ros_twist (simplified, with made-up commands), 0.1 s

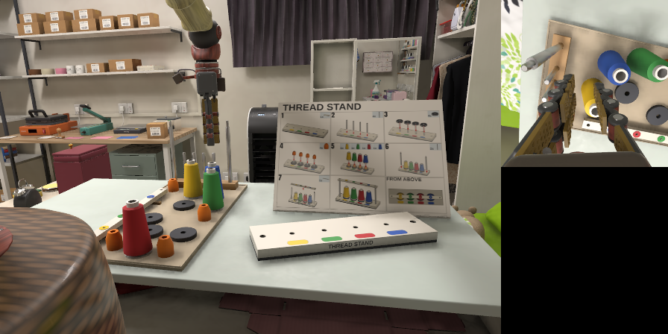R 786 -63 975, 0 0 -100, -98 -20 0, 24. Base. Camera -169 -351 1142, 95 18 -25, 17 -98 -3

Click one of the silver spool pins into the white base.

twist: {linear: {x: 0.119, y: 0.008, z: -0.031}, angular: {x: 0.00, y: 0.00, z: 0.00}}
gripper: {position: 0.024}
cmd_vel: {linear: {x: 0.000, y: 0.000}, angular: {z: 0.00}}
